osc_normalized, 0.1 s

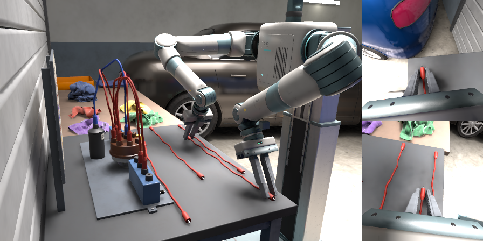R 427 -186 17, 2 -55 -83, -100 -3 0, 22. L 408 367 17, -3 55 -84, 100 5 0, 22. Base. Camera 964 982 471, -38 -88 -28, -92 39 2

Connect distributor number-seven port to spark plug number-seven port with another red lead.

[0.001, -0.004, -0.001, 0.016, 0.001, 0.000, 1.00, 0.002, 0.002, 0.002, 0.000, 0.000, 0.000, 1.00, 0.000, 0.000, 0.000]
